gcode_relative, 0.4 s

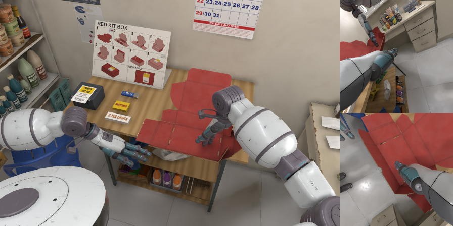R 666 -285 901, -58 -31 -76, 67 35 -65, 35, tips 72 128 92, 37 174 124, 6 192 123. L 573 105 829, 2 -2 -100, -28 96 -3, 35, tips 72 -128 92, 38 -178 119, 6 -189 126. Base. Camera 75 -253 1720, 67 18 -72, 28 -96 2

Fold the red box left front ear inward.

T1 G91 G1 X-0.3 Y0.1 Z-1.8 A0.0 B0.0 C0.0 S32.2
T1 M100 (middle) 0.4 -2.0 2.2
T2 G91 G1 X7.7 Y0.0 Z-4.6 A-0.4 B0.3 C0.0 S35.0
